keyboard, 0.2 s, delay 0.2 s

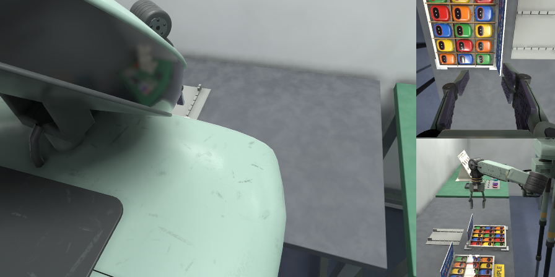R -149 561 603, -1 100 1, 30 0 95, 59. Base. Camera 736, -7 75 65, 100 9 0

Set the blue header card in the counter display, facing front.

> d3 s3
